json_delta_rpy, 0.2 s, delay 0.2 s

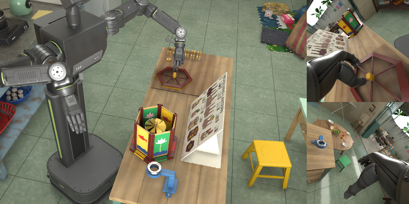R 432 -339 1200, 0 0 -100, 94 -34 0, 81, tips 13 -10 103, 18 89 104, 3 90 105, -11 90 102, -24 88 86. L 321 508 946, 0 0 -100, -57 82 0, 37, tips 13 -15 105, 20 -63 105, 5 -64 105, -8 -34 55, -18 -33 50. Base. Camera 1157 -877 2102, -43 61 -67, 79 62 6

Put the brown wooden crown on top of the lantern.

{"left": {"position": {"x": 0.5, "y": 0.1, "z": -18.7}}}
